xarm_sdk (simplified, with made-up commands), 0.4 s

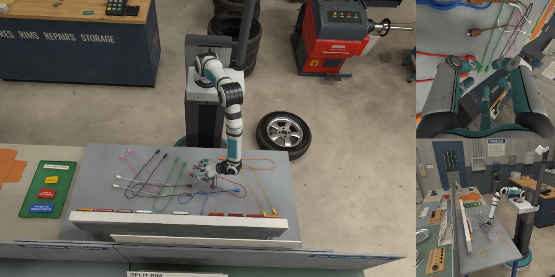R 492 -20 948, -18 -75 -64, -69 -36 62, 50, tips 0 -33 147, 31 -10 147, 19 27 147, -19 27 146, -31 -10 147. Base. Camera 1206 4 2393, -55 1 -84, -3 100 4
arm.set_servo_cartesian([491.5, -20.4, 948.3, 135.9, -26.8, -38.6])
arm.set_gripper_position(269)
arm.move_thumb(0.0, -33.1, 146.6)
arm.move_index(31.0, -10.4, 146.7)
arm.move_middle(19.5, 26.9, 146.6)
arm.move_ring(-19.2, 26.6, 146.5)
arm.move_little(-31.2, -10.4, 146.5)
base.move(0.0, 0.0, 0.0)

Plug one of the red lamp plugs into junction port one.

arm.set_servo_cartesian([479.9, -29.0, 938.7, 135.7, -26.9, -46.4])
arm.set_gripper_position(272)
arm.move_thumb(0.0, -32.6, 146.5)
arm.move_index(31.1, -10.5, 146.6)
arm.move_middle(19.7, 26.9, 146.4)
arm.move_ring(-18.9, 25.8, 146.8)
arm.move_little(-31.4, -10.9, 147.2)
